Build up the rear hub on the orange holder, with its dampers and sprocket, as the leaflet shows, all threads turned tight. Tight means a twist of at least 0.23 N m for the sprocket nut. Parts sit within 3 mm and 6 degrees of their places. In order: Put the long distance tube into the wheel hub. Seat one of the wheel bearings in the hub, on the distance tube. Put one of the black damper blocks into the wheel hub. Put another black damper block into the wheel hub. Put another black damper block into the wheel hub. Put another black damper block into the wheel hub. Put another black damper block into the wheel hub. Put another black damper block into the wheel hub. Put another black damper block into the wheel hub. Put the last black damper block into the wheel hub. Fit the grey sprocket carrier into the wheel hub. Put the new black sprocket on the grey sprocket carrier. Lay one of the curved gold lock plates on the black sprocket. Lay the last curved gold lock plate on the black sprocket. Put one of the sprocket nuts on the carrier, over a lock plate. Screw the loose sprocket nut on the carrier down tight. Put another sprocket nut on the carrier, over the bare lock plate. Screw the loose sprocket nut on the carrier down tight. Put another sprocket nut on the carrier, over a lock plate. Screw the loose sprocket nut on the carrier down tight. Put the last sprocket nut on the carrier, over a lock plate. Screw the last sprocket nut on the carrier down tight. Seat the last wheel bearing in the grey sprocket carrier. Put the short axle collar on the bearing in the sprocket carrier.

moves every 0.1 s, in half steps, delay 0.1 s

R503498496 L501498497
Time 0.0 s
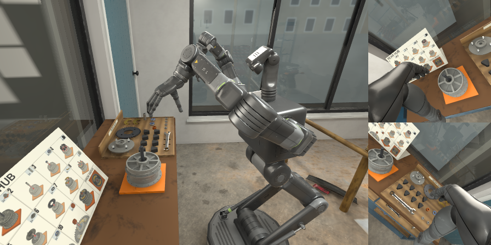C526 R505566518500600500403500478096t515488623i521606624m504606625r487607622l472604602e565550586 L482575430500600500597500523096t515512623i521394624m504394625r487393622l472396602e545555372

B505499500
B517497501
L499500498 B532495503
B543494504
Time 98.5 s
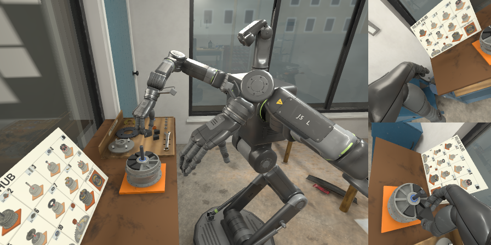C526 R460604440499600502461501408024t515527624i524566625m506565625r490542556l478542551e485549537 L514581356500600500597500524096t515512623i521394624m504394625r487393622l472396602e599570329

R540520410497424499500
R534550429497452499500
R521574458499480498500
R510572484
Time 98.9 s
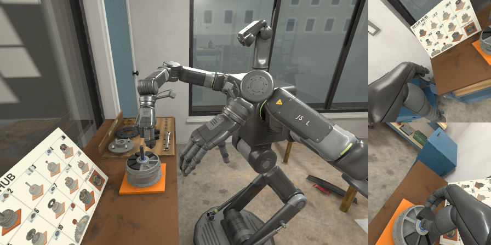C526 R467610424500600501504501400024t515527624i524566625m506565625r490542556l478542551e481560523 L514581356500600501597500524096t515512623i521394624m504394625r487393622l472396602e598570329

R504552498498500501500
R500524504e498510496
Re501496502
R501496502
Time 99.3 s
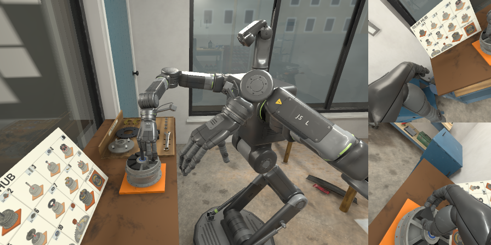C526 R468620423500600500505500400024t515527624i524566625m506565625r490542556l478542551e480563522 L513580356500600500597500524096t515512623i521394624m504394625r487393622l472396602e598570329

hold
hold
R501504502500498500500
R499512503
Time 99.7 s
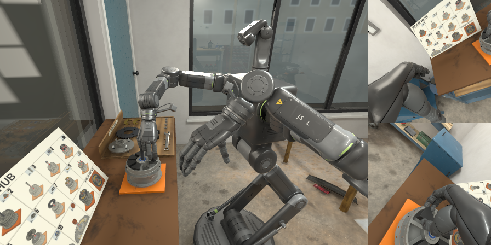C526 R468620422500600500505500400024t515527624i524566625m506565625r490542556l478542551e480563522 L514581356500600501597500524096t515512623i521394624m504394625r487393622l472396602e598570329

R501526502500496500500
R501532502t502513497r499501500
R502530504
R500520504
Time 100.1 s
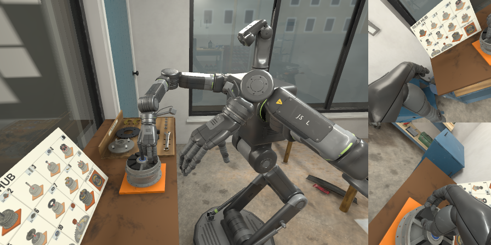C526 R468625422500600500507500400024t515527624i524566625m506565625r490543556l478542551e480566522 L514581356500600500597500524096t515512623i521394624m504394625r487393622l472396602e598570329

R502512504
R501502502
hold
hold
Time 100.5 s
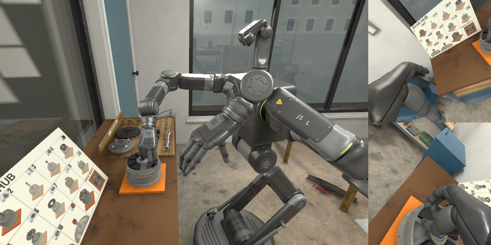C526 R468627423500600500507500400024t516527624i524566625m506565625r489543556l478542551e480567522 L514581356500600500597500524096t515512623i521394624m504394625r487393622l472396602e598570329

Rt500507499i499497500m500497499
Rt500499500i500499500m500499500
Ri500501500m500501500
Rt500499500i500502500m500502500
Rt500499500i500502500m500502500
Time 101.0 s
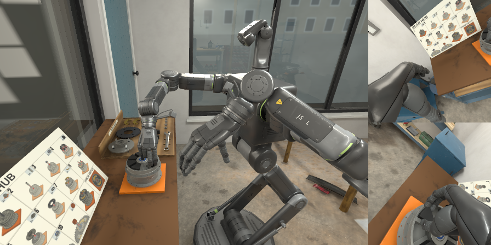C526 R468627422500600500507500400028t516525624i524567625m506566625r489543556l478542551e480567522 L514581356500600500597500524096t515512623i521394624m504394625r487393622l472396602e598570329

Rt500498500i500503500m500503500
Rt500496500i500506500m500507500r500498503l500499503
Ri500505500r501497504
Ri500502500m500503500r500498507l501498506
